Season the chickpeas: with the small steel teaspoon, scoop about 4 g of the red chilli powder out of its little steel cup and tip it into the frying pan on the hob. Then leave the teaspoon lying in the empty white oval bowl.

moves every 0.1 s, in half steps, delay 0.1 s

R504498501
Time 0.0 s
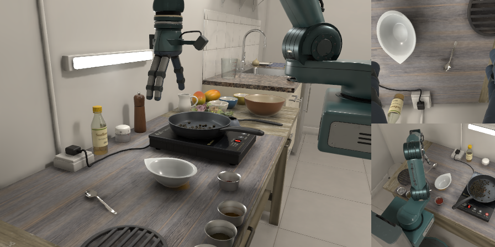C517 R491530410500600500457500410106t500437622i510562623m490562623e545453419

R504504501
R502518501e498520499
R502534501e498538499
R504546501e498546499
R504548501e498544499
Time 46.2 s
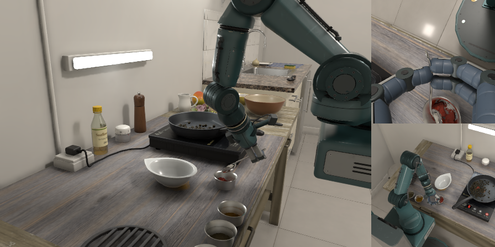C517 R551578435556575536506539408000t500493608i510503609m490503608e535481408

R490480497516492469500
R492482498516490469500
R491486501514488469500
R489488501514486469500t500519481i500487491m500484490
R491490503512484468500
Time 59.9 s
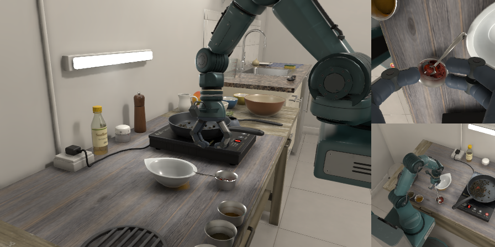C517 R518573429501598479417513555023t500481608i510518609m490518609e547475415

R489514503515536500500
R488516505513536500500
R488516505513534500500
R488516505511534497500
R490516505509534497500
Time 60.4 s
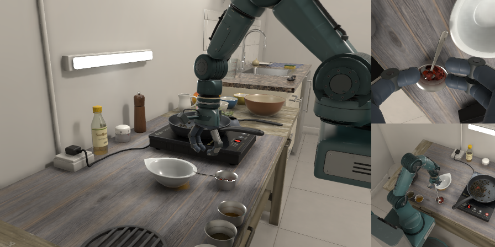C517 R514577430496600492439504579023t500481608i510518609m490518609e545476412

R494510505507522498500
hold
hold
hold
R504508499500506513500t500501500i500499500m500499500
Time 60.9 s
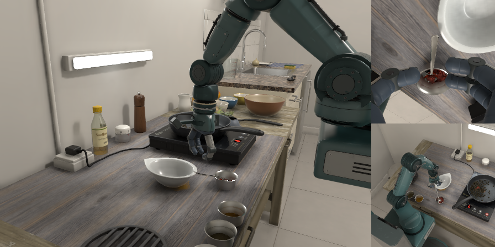C517 R512580431497600499455500590023t500481608i510518609m490518609e543478411

R507516498500512527500t500503499i500497499m500497499e526502496
R509522499503516532500t500501500i500499500m500499500e532510491
R510524501505516531500
R508528502505514525500
R506530502504510520500
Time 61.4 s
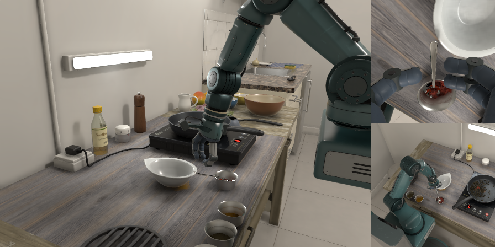C517 R512584431477597502466490593020t500482608i510516609m490516609e549480410

R503530503502506513500
R501528503500504506500
R497524503
R495520503
R493516502
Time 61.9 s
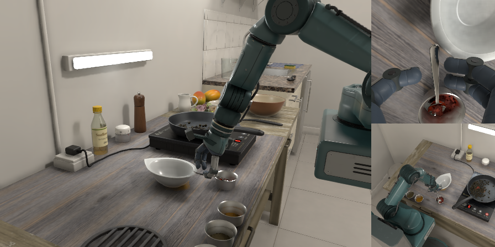C517 R513592431467594505473485595020t500482608i510516609m490516609e555490409

R496512501
R497508501
hold
hold
hold
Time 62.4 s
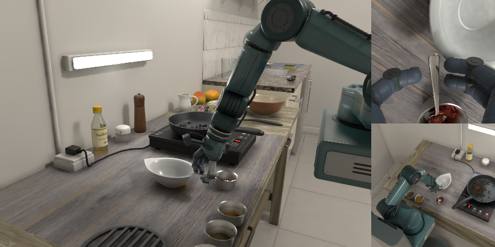C517 R511595431467594505472485595020t500482608i510516609m490516609e553493409

hold
hold
R499498502
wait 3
R504496501497498503500
R504494501492498504500
R503494503
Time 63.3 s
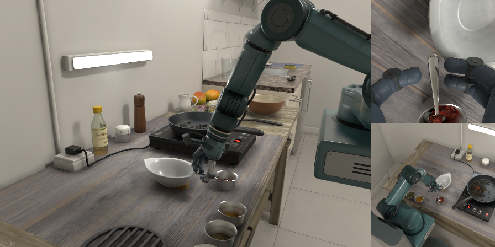C517 R511594431466594504472486595020t500482608i510516609m490516609e554492409

hold
hold
Rt500503500i500496500m500496500
Rt500504500i500495500m500495500
Rt500504500i500495500m500495500
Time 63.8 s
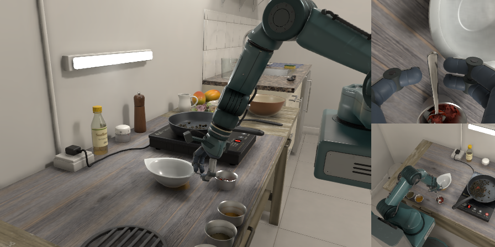C517 R511594431466594502472488595017t500483608i510515609m490515609e554492410

Rt500504500i500495500m500495500
Rt500503500i500495500m500495500
Rt500503500i500495500m500495500
Rt500503500i500495500m500495500
Rt500504500i500495500m500495500
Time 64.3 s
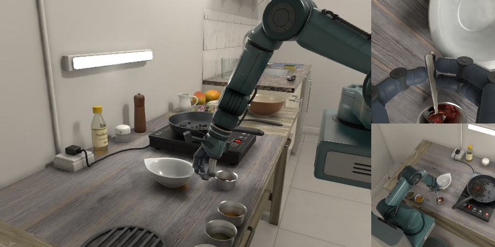C517 R511594432466594502472488595005t500488608i510508609m490508609e554492410

Rt500499500i500498500m500498500
Rt500504497i500496497m500496497
Rt500510493i500492494m500492494
Rt500514490i500490492m500489492
hold
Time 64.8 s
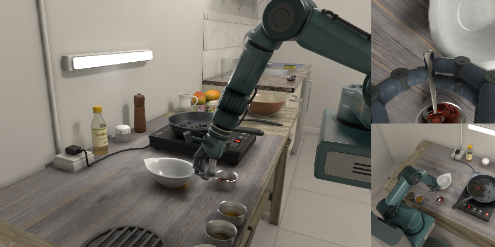C517 R511594432466594502472488595003t500489608i510506609m490506610e554492410

Rt500515490i500488492m500488492
hold
hold
hold
hold
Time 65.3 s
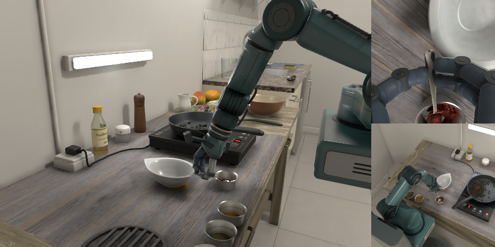C517 R511594432466594502472488595003t500489608i510507610m490506610e554492410

hold
hold
R498488499
R497474497499498504500
R499462491498490508500e510472495
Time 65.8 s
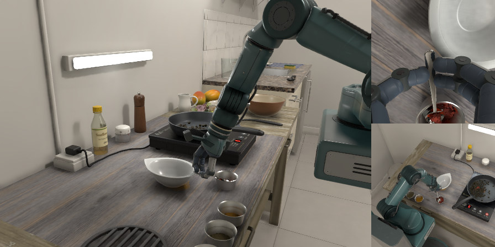C517 R511593431466594502472488595003t500489608i510507610m490506610e554491410

R503456484497482510500
R508462481497472510500
R514470475497464510500e517480499
R518478474498462508500e507478504
R520484477496462507500e506482508
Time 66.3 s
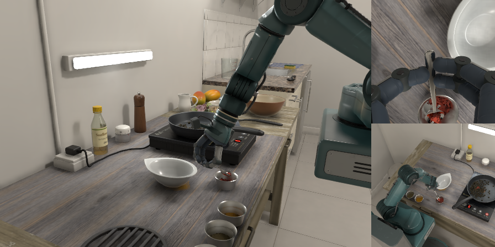C517 R512582426458590491452487587003t500489608i510507610m490506610e559485409

R524488478494462506500e502488515
R525490479494460506500t500514490m500487490e502490515
R525492480494460505500
R526492483494462505500
R528492485494462505500
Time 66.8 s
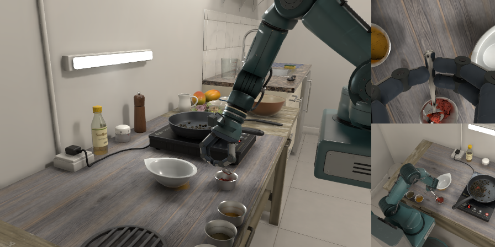C517 R518580419460587472425486565003t500489608i510507610m490506610e560481412

R529494486493460502500
R530494490494460500500
R530494492493462502500
R531494495493462502500
R531494495494462500500
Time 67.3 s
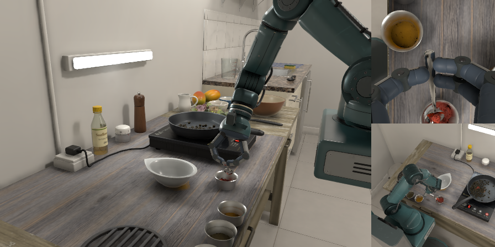C517 R525578416470585457409487539003t500489608i510507610m490506610e561482415

R530494499494462500500
R529496501494460500500
R530496505492460500500
R530494505492462500500
R529494509492462498500
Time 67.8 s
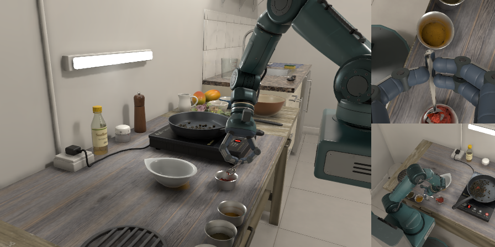C517 R534577415489581443401488501003t500489608i510507610m490506610e559484419

R526496510494462498500
R526496512494462498500
R525496514492462498500
R524496516492460498500e486520506
R522496515493460496500
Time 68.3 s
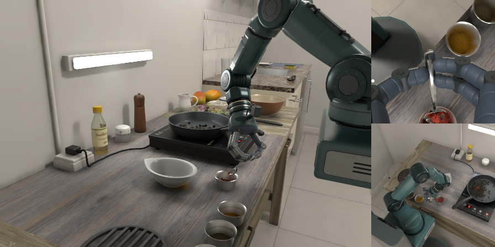C517 R541576418512577438406489467003t500489608i510507610m490506610e555487423

R522496517495462496500
R519496519495466496500
R511498512497478497500
hold
R504500501500498500500
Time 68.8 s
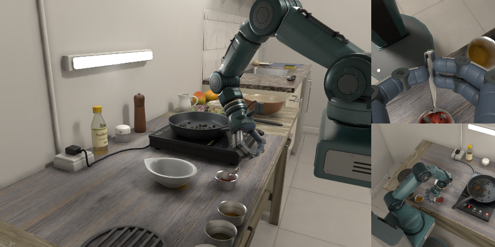C517 R546575422532574441418489443003t500489608i510507610m490506610e551490424

hold
R502498501
R501498503498498499500
R500500513494488494500
R499502525489476488500
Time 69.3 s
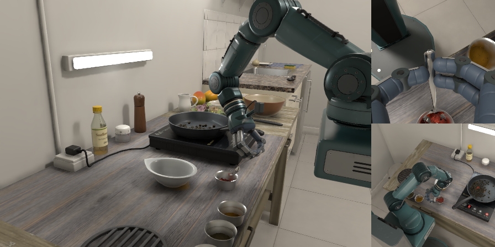C517 R546575422532574441419489442003t500489608i510507610m490506610e551491424

R496506532486468483500
R494510532487468481500
R493512529489468482500
R494516525489468482500
R495520522492472485500
